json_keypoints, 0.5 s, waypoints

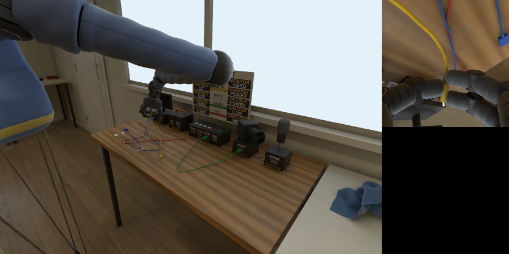R 796 -77 105, 37 46 -81, -42 86 30, 1, tips 0 -13 159, 15 9 161, -15 12 160. Base. Camera -229 -840 540, 84 39 -38, 42 -91 -1
{"arm": {"points": [751.2, -132.2, 201.8, 800.4, -86.5, 101.8, 791.5, -68.0, 108.1], "thumb": [0.0, -13.2, 159.5], "index": [15.2, 9.3, 161.2], "middle": [-15.2, 12.2, 160.3]}, "base": [0.0, 0.0, 0.000]}

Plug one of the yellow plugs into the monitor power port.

{"arm": {"points": [828.1, -64.7, 185.7, 839.8, -49.9, 66.7, 842.4, -30.5, 71.1], "thumb": [0.0, 2.9, 148.4], "index": [15.2, -5.5, 152.2], "middle": [-15.2, -1.7, 152.3]}, "base": [0.0, -0.1, -0.001]}
